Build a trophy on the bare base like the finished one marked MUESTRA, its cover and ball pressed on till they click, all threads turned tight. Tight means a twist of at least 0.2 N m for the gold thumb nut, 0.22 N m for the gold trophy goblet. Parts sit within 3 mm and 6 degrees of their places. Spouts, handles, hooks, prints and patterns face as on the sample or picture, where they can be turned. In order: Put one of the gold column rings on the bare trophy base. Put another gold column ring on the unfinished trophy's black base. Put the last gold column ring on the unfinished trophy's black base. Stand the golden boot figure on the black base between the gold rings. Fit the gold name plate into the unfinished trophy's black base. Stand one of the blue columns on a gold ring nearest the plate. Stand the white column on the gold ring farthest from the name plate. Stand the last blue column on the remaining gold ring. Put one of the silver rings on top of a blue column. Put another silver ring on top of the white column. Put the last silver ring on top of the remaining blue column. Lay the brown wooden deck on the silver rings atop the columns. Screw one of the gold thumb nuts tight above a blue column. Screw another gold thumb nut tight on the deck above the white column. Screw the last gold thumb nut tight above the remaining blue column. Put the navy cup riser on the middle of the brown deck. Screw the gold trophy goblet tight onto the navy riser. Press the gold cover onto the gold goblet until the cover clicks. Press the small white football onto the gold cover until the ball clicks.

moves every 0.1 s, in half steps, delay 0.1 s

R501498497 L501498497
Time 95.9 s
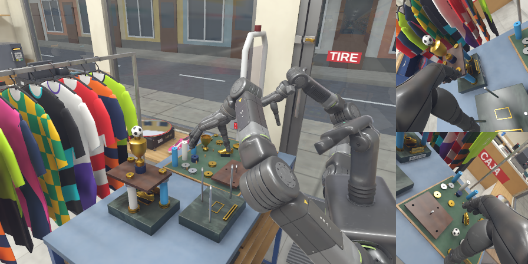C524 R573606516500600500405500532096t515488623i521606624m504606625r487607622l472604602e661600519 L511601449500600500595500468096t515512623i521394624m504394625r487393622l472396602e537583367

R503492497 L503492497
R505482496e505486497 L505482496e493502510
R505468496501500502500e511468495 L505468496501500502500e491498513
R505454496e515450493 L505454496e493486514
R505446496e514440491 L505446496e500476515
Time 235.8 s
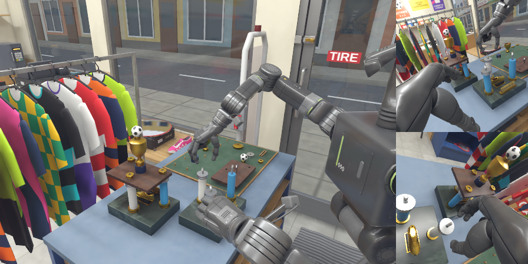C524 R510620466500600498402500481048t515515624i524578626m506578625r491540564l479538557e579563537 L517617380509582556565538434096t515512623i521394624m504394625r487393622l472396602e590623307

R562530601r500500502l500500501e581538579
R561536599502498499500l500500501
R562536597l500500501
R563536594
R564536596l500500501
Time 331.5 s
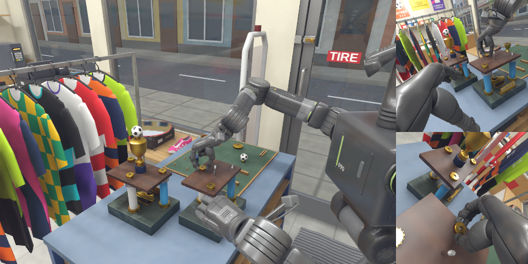C524 R505627458500600500410500544018t511530624i524562625m506563625r490543556l478542551e561573518 L517617380509582556565538434096t515512623i521394624m504394625r487393622l472396602e590622307

R500498500500542500500t511523492
R498498501502542499500e484492461
R499496503500544500500
R499496503500544500500e486492460
R501498502499544498500t513522492i498491497m500491496e491478458
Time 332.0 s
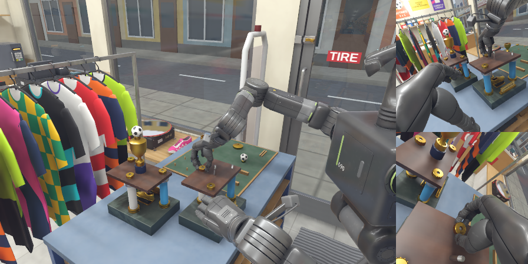C524 R504627458499600500431500572018t510530624i524562625m506563625r490543556l478542551e557572510 L517617380509582556565538434096t515512623i521394624m504394625r487393622l472396602e590622307

R501498502501544497500e495464452
R501498502500544500500e499458450
R498496501500530500500t515522492
R498496501500516500500
hold
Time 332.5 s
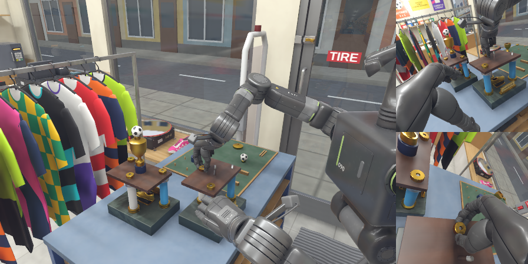C524 R505627458499600500454500589017t510531623i524562625m507563625r490543556l478542551e557565502 L518617380509582556565538434096t515512623i521394624m504394625r487393622l472396602e590622307

hold
R499496503499518498500t516522492m499490496e498492481
R499496503499532498500e497484466
R498496501500542500500
R498498501500542500500e497490460
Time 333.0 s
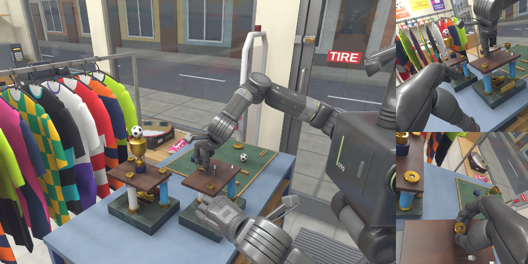C524 R505627458500600500466500594017t510530623i524562625m506563625r490543556l478542551e556563497 L518617380509582556565538434096t515512623i521394624m504394625r487393622l472396602e590622307

R499498503500530500500
hold
hold
hold
R499496503497518499500
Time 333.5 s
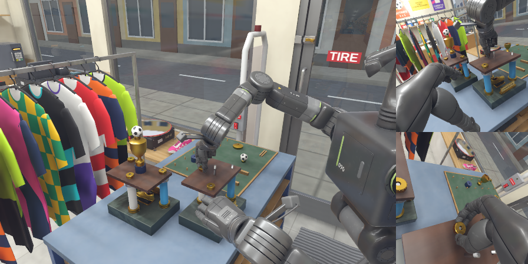C524 R505627458499600501481499598017t510530623i524562625m506563625r490543556l478542551e556563494 L517617380509582556565538434096t515512623i521394624m504394625r487393622l472396602e590622307

R499496503497534499500
R496498502499546498500i498490496
R499498503500544500500
R501498502499530498500
Rt504519493m499487494
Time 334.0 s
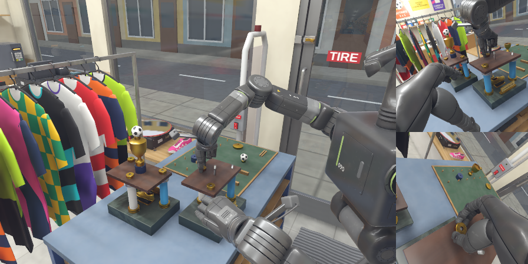C524 R504627458499600501508499600010t525537622i523559624m506564625r490543556l478542551e554566489 L517617380509582556565538434096t515512623i521394624m504394625r487393622l472396602e590622307

Rt496511497i499493498m500486494
Rt491504499m500490496
Rm500491497
Rt493500501i500498500m500493498r499500501l501499501
R510496493499500498500t491489504i501506501m500500499r499500503
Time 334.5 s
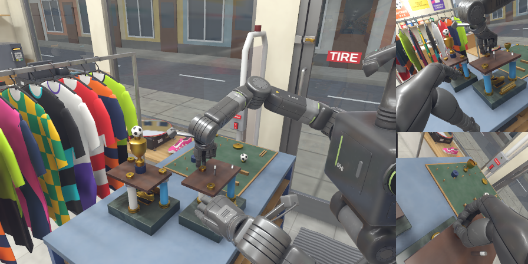C524 R503627459499600500512500599000t526549618i522555623m506561624r490543556l478542551e554566489 L517617380509582556565538434096t515512623i521394624m504394625r487393622l472396602e590622307

Rt490476506i501515502m500509500r500498508l501497505
Rt489472506i501516502m500511501r500499506l501498507
R510500493t487470505m500510501r500499503
Rt485472503r500500502l500500503
R506490499t493488500r500500502l500500502
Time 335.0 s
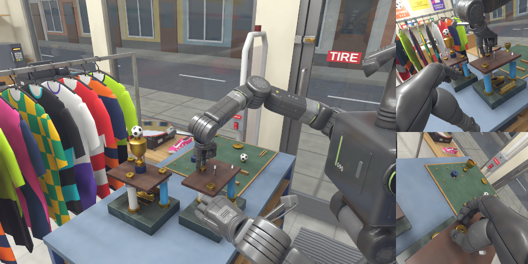C524 R504626458500600500512500599037t516521624i524572625m506573625r490541563l479539558e554566489 L517617380509582556565538434096t515512623i521394624m504394625r487393622l472396602e590622307

R503472501t501501500i500501500r500500502
R502456519500498500500t503506500e510474508
R507450543500496500500r500499501e522456528
R513462576500494500500e533440548
R518490602500492500500e537450571
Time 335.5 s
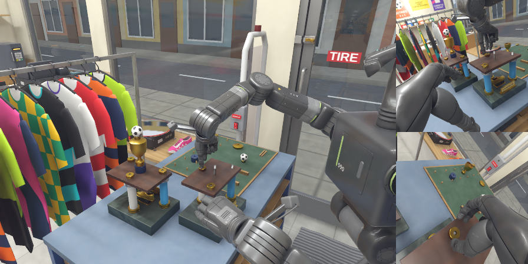C524 R505619463500600500510500600039t514519624i524573625m506574625r490540566l479539560e558558494 L517617380509582556565538434096t515512623i521394624m504394625r487393622l472396602e590622307

R521514618500492500500e537472589
R521526622500492500500e535496599
R519528621500492500500e535512600
R519526621500490500500
R520526621500490500500
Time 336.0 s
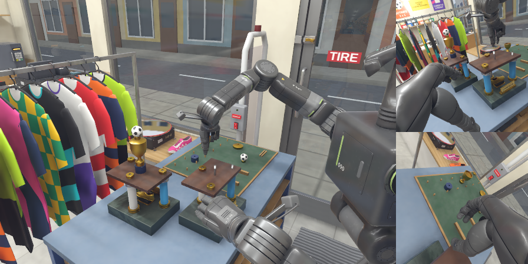C524 R509623491500600500503500600039t514520624i524573625m506574625r490540566l479539560e567556517 L517617380509582556565538434096t515512623i521394624m504394625r487393622l472396602e590622307

R520524621500492500500
R520524621500492500500
R520524621500492500500
R520526619500490500500e557542580
R520526619502490499500e558556579
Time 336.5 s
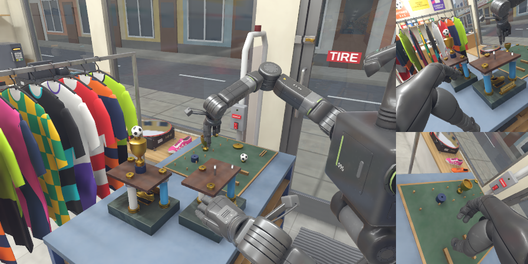C524 R513629520500600499495501600039t514520624i524573625m506574625r490540566l479539560e580563539 L517617380509582556565538434096t515512623i521394624m504394625r487393622l472396602e590622307

R520526619502492499500e560564573
R520526621501492502500e562560564
R520526621501492502500e565556556
R520524619501490502500e561554547
R520524619500490500500e558554539
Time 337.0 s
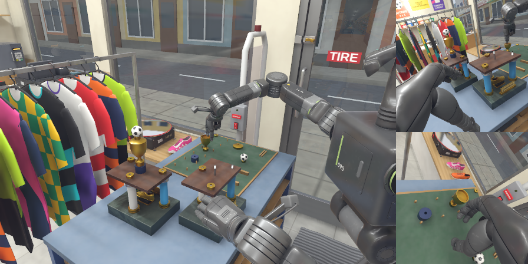C524 R518636549500600500487500599039t514520624i524573625m506574625r490540566l479539560e595577554 L517617380509582556565538434096t515512623i521394624m504394625r487393622l472396602e590622307

R520524619500492500500e554546532
R520524621501492502500e551532525
R520524619503492501500
R519524617503490501500
R520524614501490502500
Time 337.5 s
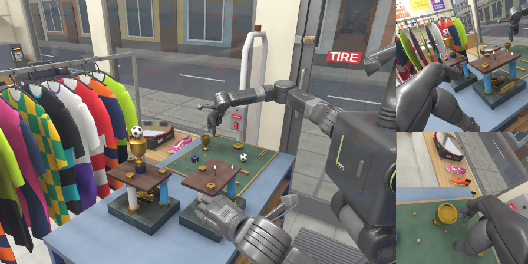C524 R522643579500600500480500598039t514520624i524573625m506574625r490540566l479539560e607586559 L517617380509582556565538434096t515512623i521394624m504394625r487393622l472396602e590622307

R521524616501490502500
R520524619500492500500
R519524617500492500500
R516522616501492502500
R516526611501492502500
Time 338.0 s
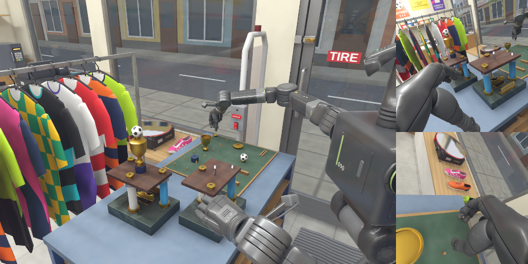C524 R527649608501600499472501596039t514520624i524573625m506574625r490540566l479539560e608589560 L517617380509582556565538434096t515512623i521394624m504394625r487393622l472396602e590622307

R515530603501492502500
R510536579501494502500
R505538544
R500530515503498501500
R498512501
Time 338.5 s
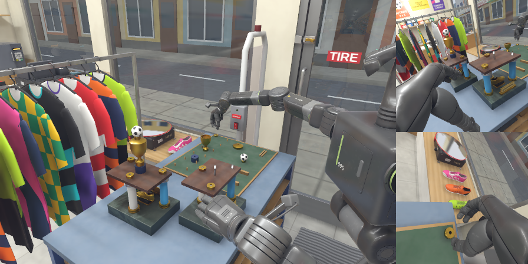C524 R530658627500600499468501595039t514520624i524573625m506574625r490540566l479539560e599594557 L517617380509582556565538434096t515512623i521394624m504394625r487393622l472396602e590622307

R499500498
hold
hold
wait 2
R502496495
hold
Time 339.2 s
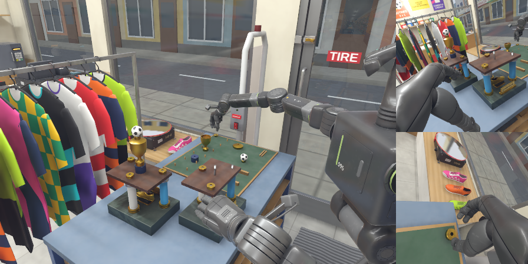C524 R529659628500600500467500594039t514520624i524573625m506574625r490540566l479539560e599594557 L517617380509582556565538434096t515512623i521394624m504394625r487393622l472396602e590622307

hold
R503496497
hold
hold
R504508498
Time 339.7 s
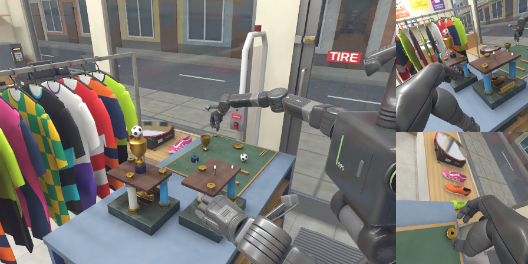C524 R529659627500600500467500594039t514520624i524573625m506574625r490540566l479539560e599594557 L517617380509582556565538434096t515512623i521394624m504394625r487393622l472396602e590622307

R506522499
R509536500
R509542500
R506540499
R504530498
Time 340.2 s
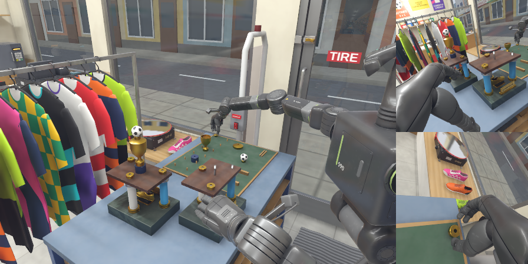C524 R531667628500600500467500594039t514520624i524573625m506574625r490540566l479539560e598597556 L517617380509582556565538434096t515512623i521394624m504394625r487393622l472396602e590622307

R501516497
hold
hold
hold
R504496498
hold
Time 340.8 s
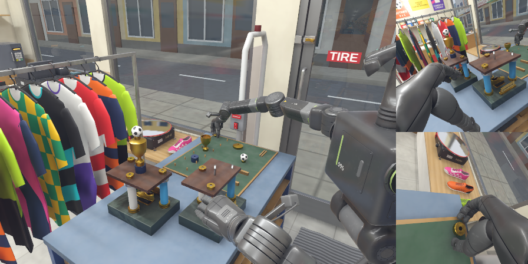C524 R531670628500600500467500594039t514520624i524573625m506574625r490540566l479539560e597599556 L517617380509582556565538434096t515512623i521394624m504394625r487393622l472396602e590622307

Rt501504500i500495500m500495500
hold
Ri500495500m500495500
Rt500503500i500495500m500495500
Rt500503500i500495500m500495500
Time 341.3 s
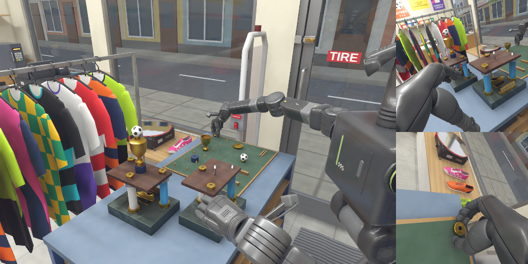C524 R531670628500600500467500594029t515524624i524567626m506567625r490540566l479539560e597599556 L517617380509582556565538434096t515512623i521394624m504394625r487393622l472396602e590622307

Rt500503500i500495500m500495500
Rt500504500i500495500m500495500
Rt500504500i500494500m500495500
Rt500501500i500499500m500499500
Rt501509498i499497498m500497498r500500499l500500499
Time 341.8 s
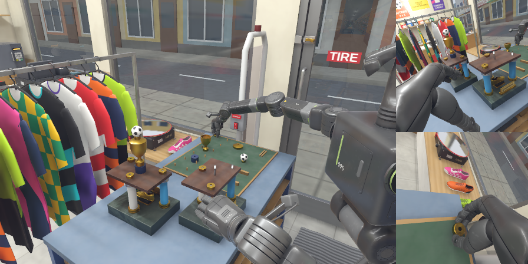C524 R531670628500600500467500594021t515525625i524561626m506562626r490540566l479539560e597599556 L517617380509582556565538434096t515512623i521394624m504394625r487393622l472396602e590622307

Rt501517495i499494497m500494496r500500497l500500497
Rt502520494i498491497m500491496l501500497
R500486496r500500497
R501472493499498503500i498490497m499490496r500500497l501501498
R503460472498494501500l501500498
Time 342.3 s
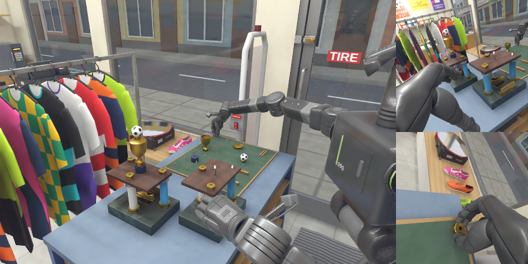C524 R530669627500600500467500594018t515528624i523561625m506562625r490540562l479540556e599598557 L517617380509582556565538434096t515512623i521394624m504394625r487393622l472396602e590622307

R505456438500486500500t502519495r500500497l500500498
R504458408500478500500
R505458392501474502500r500501497l500500498
R503460386500472500500
R501460383500470500500t501519494r500501498l500501498
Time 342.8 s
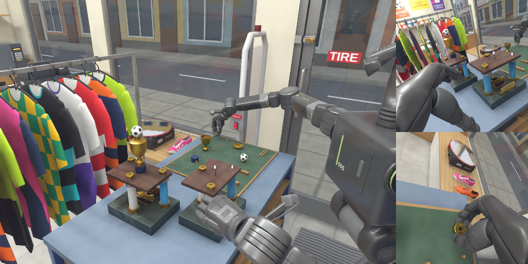C524 R531659607499600501451499587018t515528624i523561625m505561625r490541558l479540553e618593562 L518617380509582556565538434096t515512623i521394624m504394625r487393622l472396602e590622307

R501464383497470499500
R502464385497470499500
R502464385499472498500r500501499l500501499
R501462383499472498500
R503464382499472498500
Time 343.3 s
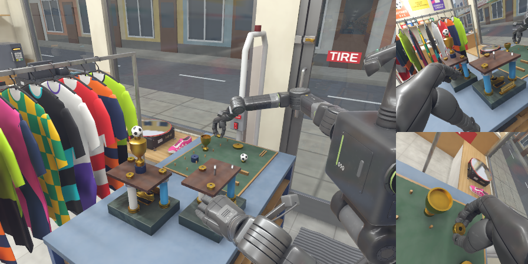C524 R531651579500600501432499573018t515528624i523561625m505562625r490542556l478541551e627594563 L518617380509582556565538434096t515512623i521394624m504394625r487393622l472396602e590622307

R503462382497470499500r499502499
R502464385498470501500e504504500
R502462385500470500500e496502500
R502464385499472498500e487498500
R502462385499472498500
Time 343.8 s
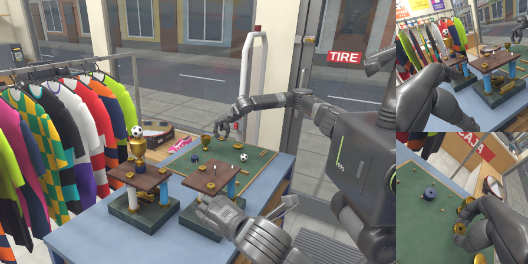C524 R532642552499600501416499555018t515528624i523561625m505562625r490543556l478541551e628594563 L518617380509582556565538434096t515512623i521394624m504394625r487393622l472396602e590623307

R502464385497472499500
R502464385500470500500
R502462385500470500500e461482496
R500462385500472500500e453474493 Le502496499
R501462387499472498500e447468489
